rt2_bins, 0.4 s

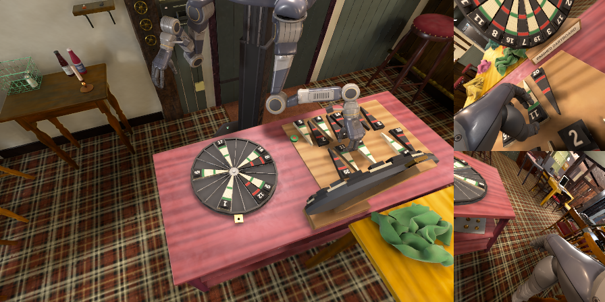R 335 -266 184, 0 0 -100, 100 0 0, 96, tips 15 -12 123, 21 106 124, 4 106 125, -13 107 122, -28 104 102. L 209 606 54, 0 0 -100, -66 -75 0, 36, tips 15 -21 124, 24 -73 126, 6 -72 125, -10 -40 66, -21 -39 60. Base. Camera 994 475 887, -49 -31 -82, -50 86 -3

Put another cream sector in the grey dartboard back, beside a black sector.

0 128 128 128 128 128 128 0 128 128 128 128 128 128 128 128 128 128 128 128 128 128 128 128 128 119 128 128 128 160 128 128 128 128 128 128 128 128 128 128 128 128 128 128 128 128 128 128
